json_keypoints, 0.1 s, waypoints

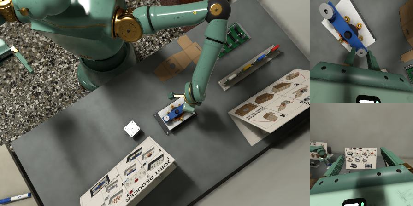R 440 -32 520, 60 78 -14, 79 -57 22, 110. L 310 519 105, 0 -1 -100, -100 8 0, 34. Base. Camera 588 420 1241, -22 -4 -98, -18 98 0
{"right": {"points": [367.4, -126.1, 536.9, 388.2, 5.0, 505.4, 491.3, -68.9, 533.7]}, "left": {"points": [310.4, 520.4, 225.1, 283.4, 521.2, 105.1, 337.2, 516.9, 105.1]}, "base": [0.0, 0.0, 0.000]}

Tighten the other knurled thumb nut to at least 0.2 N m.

{"right": {"points": [367.4, -126.1, 537.1, 388.2, 5.1, 505.7, 491.2, -68.9, 534.1]}, "left": {"points": [310.5, 519.4, 224.8, 293.9, 522.2, 104.8, 326.2, 515.8, 104.7]}, "base": [-0.6, 0.2, 0.000]}
